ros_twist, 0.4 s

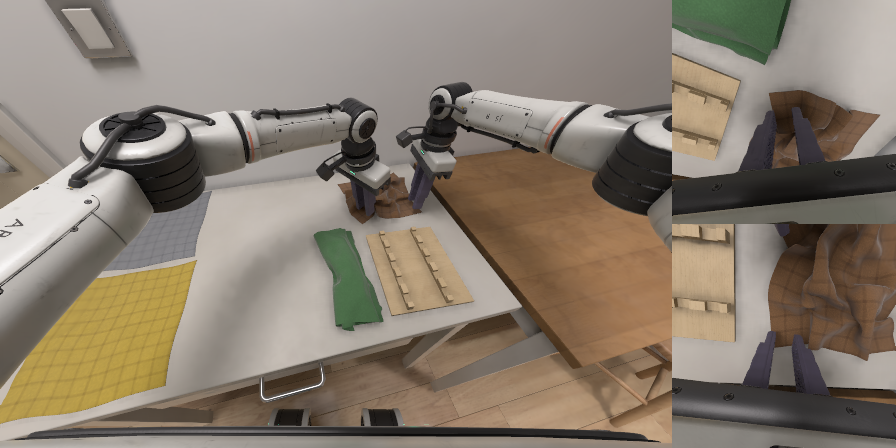R 620 -223 836, 0 0 -100, 99 13 0, 24. L 591 -78 838, 17 -18 -97, 73 68 0, 24. Base. Head 0 48. Camera 149 0 1261, 67 0 -74, 0 -100 0

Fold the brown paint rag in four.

right_twist: {linear: {x: -0.002, y: 0.000, z: -0.025}, angular: {x: 0.00, y: 0.00, z: 0.00}}
right_gripper: {position: 0.024}
left_twist: {linear: {x: -0.002, y: 0.008, z: -0.024}, angular: {x: 0.06, y: 0.07, z: 0.01}}
left_gripper: {position: 0.024}
cmd_vel: {linear: {x: 0.000, y: 0.000}, angular: {z: 0.000}}
head: {pan: 0.00, tilt: 0.00}
